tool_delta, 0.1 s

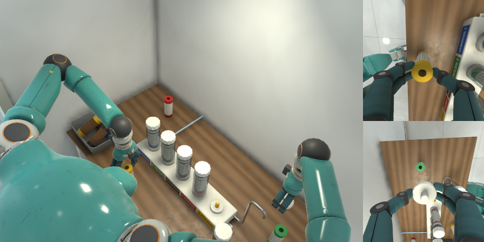R 345 836 461, 1 100 0, -74 0 -67, 39, tips 0 -27 144, 12 27 146, -12 29 146. L -168 1007 681, 0 100 1, 74 -1 67, 32, tips 0 24 144, 12 -25 146, -12 -25 146. Base. Camera 1128, 3 73 68, 100 -4 0

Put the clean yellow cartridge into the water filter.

R500500500500500500485t500540480i500465485m500461483 L479506478500500500485t500465482i500530488m500529488 B500500500
